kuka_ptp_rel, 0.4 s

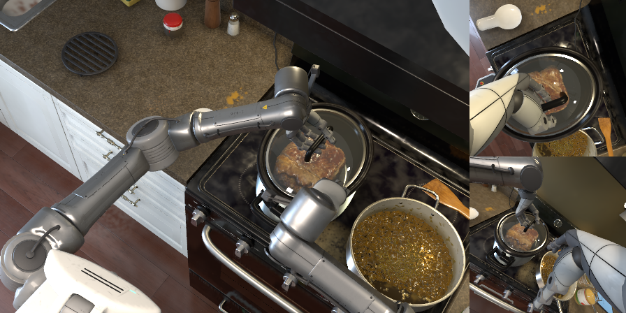R joints 89 69 -51 135 81 -97 85, 542 -169 349, 0 0 -100, 100 0 0, 104, tips 9 -10 133, 25 112 135, 7 113 135, -11 113 131. L joints 82 19 -43 66 73 -94 160, 788 -70 236, 24 -80 -55, 8 -55 83, 19, tips 15 -31 134, 24 -71 135, 5 -61 133, -12 -65 130. Torso joints 760. Camera -30 -301 1487, 44 27 -86, 59 -81 5

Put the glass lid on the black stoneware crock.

R: PTP_REL {A1 0.04, A2 -0.22, A3 -0.12, A4 -0.24, A5 -0.10, A6 -0.03, A7 -0.08}
L: PTP_REL {A1 -0.12, A2 0.42, A3 0.19, A4 0.12, A5 0.17, A6 -0.19, A7 -0.28}
L: GRIP(29.5)
L: SET_index({index_x 1.0, index_y -0.3, index_z 0.0})
L: SET_middle({middle_x 3.8, middle_y -10.2, middle_z 1.0})
L: SET_ring({ring_x 1.1, ring_y -7.1, ring_z 0.6})
